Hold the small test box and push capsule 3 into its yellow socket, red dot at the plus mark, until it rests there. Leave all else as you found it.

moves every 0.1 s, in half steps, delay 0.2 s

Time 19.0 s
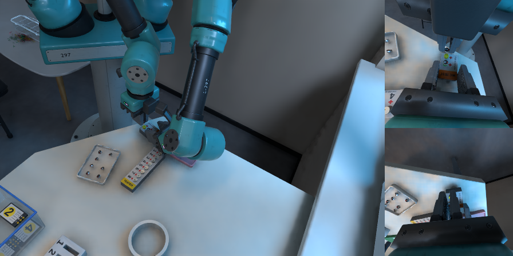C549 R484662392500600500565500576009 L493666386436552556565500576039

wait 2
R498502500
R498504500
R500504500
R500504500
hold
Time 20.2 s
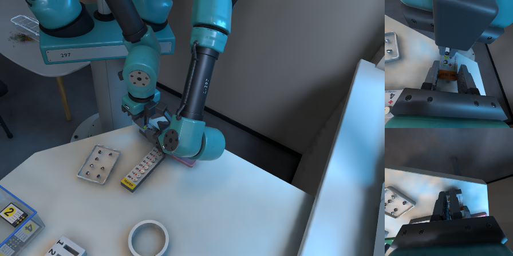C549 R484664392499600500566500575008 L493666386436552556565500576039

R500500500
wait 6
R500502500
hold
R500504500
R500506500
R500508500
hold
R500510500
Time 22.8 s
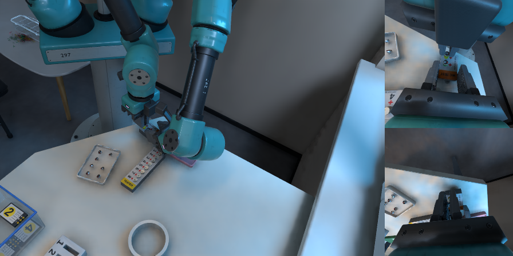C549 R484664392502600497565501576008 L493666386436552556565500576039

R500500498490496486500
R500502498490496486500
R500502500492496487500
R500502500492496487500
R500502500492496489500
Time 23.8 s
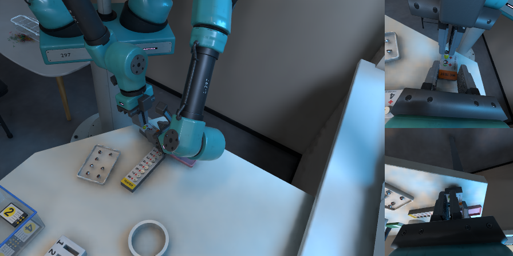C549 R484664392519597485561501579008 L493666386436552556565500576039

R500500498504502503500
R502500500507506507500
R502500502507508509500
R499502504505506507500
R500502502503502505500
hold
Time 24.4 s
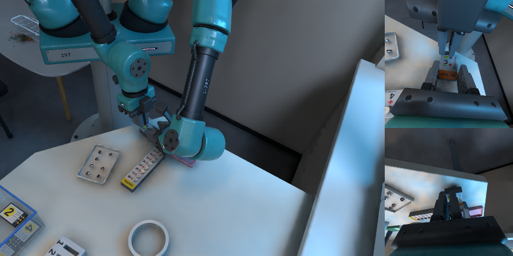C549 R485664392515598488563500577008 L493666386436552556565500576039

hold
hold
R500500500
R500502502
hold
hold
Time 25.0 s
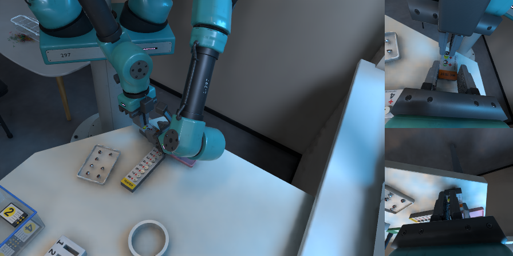C549 R484665392513599489564500577008 L493666386436552556565500576039

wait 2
R500502500
hold
R500504500
R500504500
R500504500
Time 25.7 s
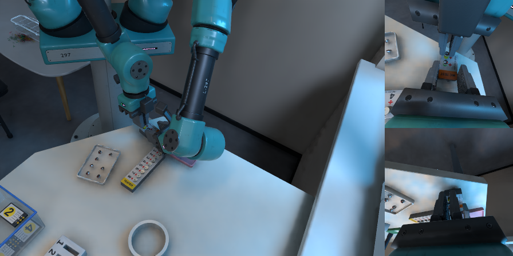C549 R484665392513599489564500577008 L493666386436552556566500575039

R500504500
R500504500
R500506500
R500506500
R500500500
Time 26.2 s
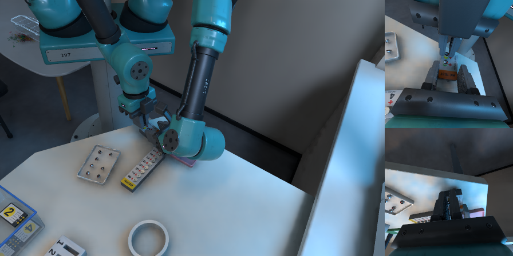C549 R484666392513599489564500577008 L493666386436552556566500575039

hold
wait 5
R500502500
hold
R500504500
R500506500
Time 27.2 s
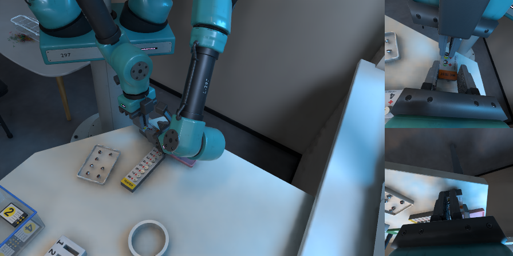C549 R484666392513599489564500577008 L493666386436552556566500575039

R500508500
hold
R500500500500500500500
hold
hold
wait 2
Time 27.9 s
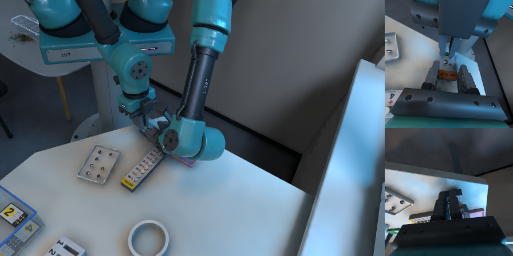C549 R484666392513599489564500577008 L493666386436552556566500576039

hold
R500500500500500500510
R500500500502502500506
hold
R500496500502500502500
R500492500501500504500
R500490500505502507500
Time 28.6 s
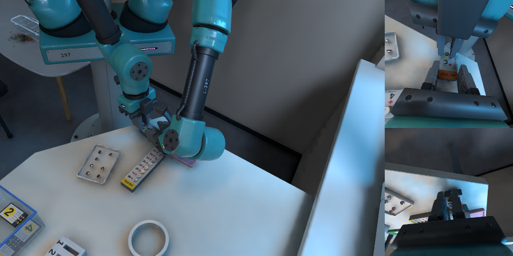C549 R484666392513599490565500576014 L493666386436552556566500576039

R498492500509502509500
R502492500510502512500
R502494500510502514500
R501496504508502511500
hold
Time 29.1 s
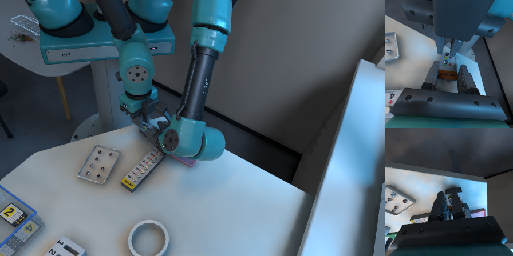C549 R485663392505600496566500575014 L493666386436552556566500576039

R500500502502500502500
hold
R502500500500500500486
hold
hold
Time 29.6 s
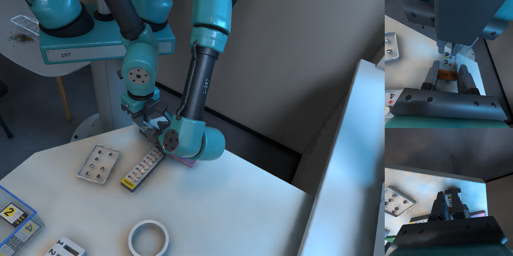C549 R484663392501600499566500575014 L493666386436552556565500576039

hold
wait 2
R498502500
R498504498
R498504498
R500504500
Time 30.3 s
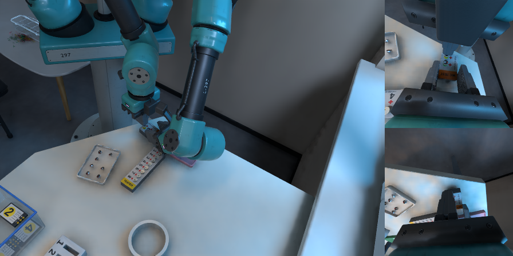C549 R485663392501600499566500575000 L493666386436552556565500576039

R500504500
R500504500
R500504500
R500506500
hold
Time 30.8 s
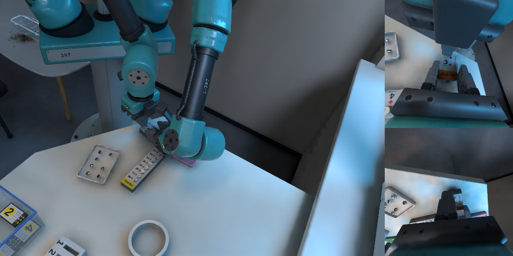C549 R484664392501600499566500575000 L493666386436552556565500576039

R500504500
R500506500
R500508500
R500500500
hold
hold
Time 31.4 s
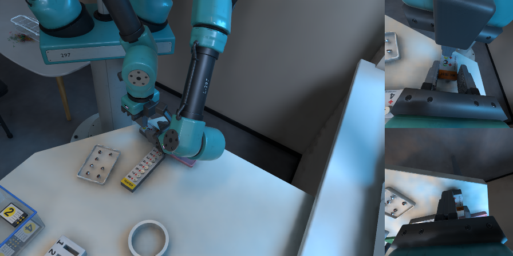C549 R484665392501600499566500575000 L493666386436552556565500576039

hold
hold
hold
L500500500500500500511
hold
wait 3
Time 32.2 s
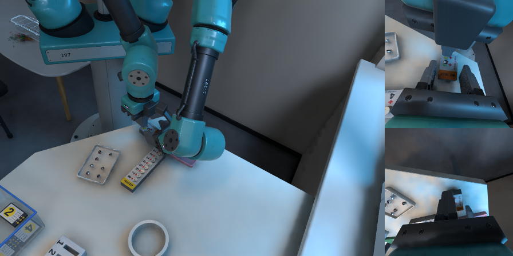C549 R484665392501600499566500575000 L493666386436552556565500576050

R500486500 L500490500
R498468500 L500476500
R488450510 L506458499
R472442526502500500534 L512444500500500500510
R458440540 L522438499
R451444545 L531440498
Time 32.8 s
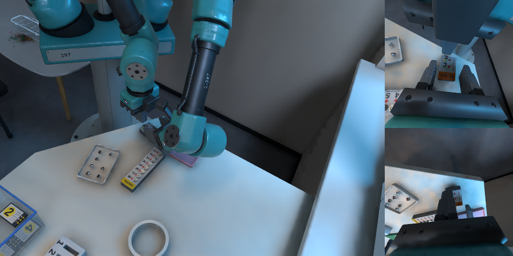C549 R483657394501600499566500575000 L494659386436552556565500576050

R451452543 L533448499
R458464536 L526458500
R474478525 L518474499
R490490511 L508488499
hold
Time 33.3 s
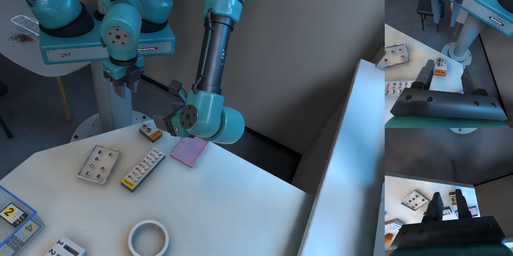C549 R471645404501600499566499575034 L501646386436552556565500576060

hold
hold
hold
hold
hold
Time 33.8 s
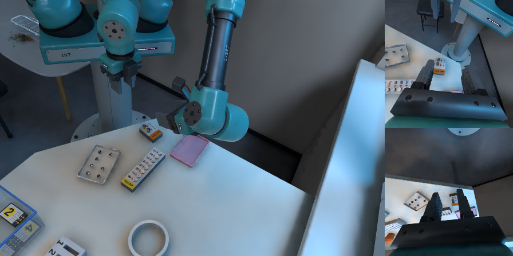C549 R470643405501600500566499575034 L502645386436552556565500576060

hold
hold
hold
hold
hold
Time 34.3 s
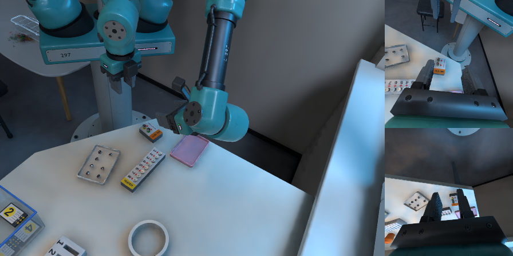C549 R470643405501600500566499575034 L502645385436552556565500576060

done
